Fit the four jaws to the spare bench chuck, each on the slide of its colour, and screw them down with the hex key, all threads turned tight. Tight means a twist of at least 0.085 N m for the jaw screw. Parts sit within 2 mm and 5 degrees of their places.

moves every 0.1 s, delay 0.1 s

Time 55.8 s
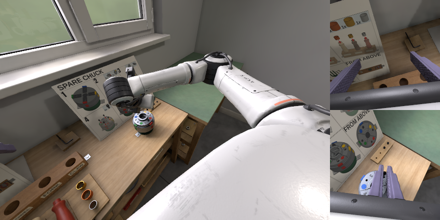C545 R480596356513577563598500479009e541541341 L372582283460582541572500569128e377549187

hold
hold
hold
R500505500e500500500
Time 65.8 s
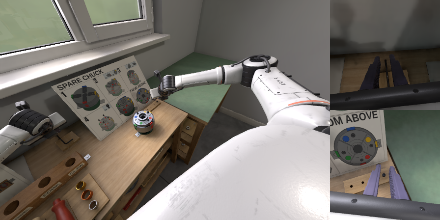C545 R488617397473576558590500543022e576543339 L365618332446577535554500584024e391568234

hold
R500504500
R500509500500501500500
R500511500
R500509500
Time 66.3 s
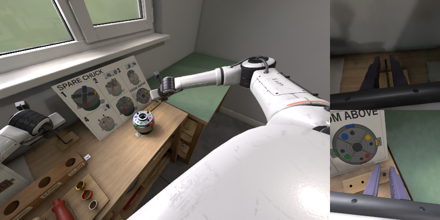C545 R488620397473577558591500542022e575544339 L365617332446577535554500584024e391568234

R500505500
hold
hold
R500500500500500500478
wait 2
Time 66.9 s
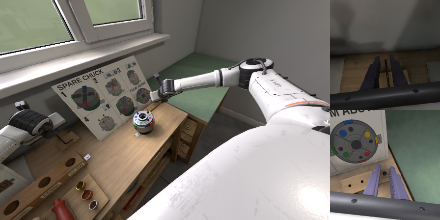C545 R488622397473576559591500542022e575545339 L365617332446577535554500584024e391568234

hold
hold
hold
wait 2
R500489499500499499500
